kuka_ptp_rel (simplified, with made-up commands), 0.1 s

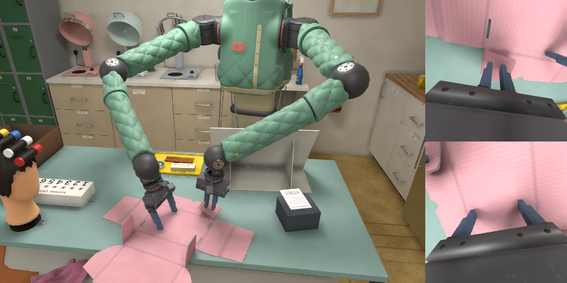R joints 77 31 -107 76 98 -50 -45, 882 -123 897, 3 31 -95, 100 -9 0, 90. L joints 84 23 -115 87 88 -56 59, 797 12 918, 0 -12 -99, -10 -99 12, 17. Torso joints 891. Base. Camera 1653 297 1638, -85 -27 -45, -30 95 0

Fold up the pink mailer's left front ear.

L: PTP_REL {A1 -0.36, A2 -0.24, A3 0.01, A4 -0.40, A5 -0.17, A6 0.15, A7 -0.04}
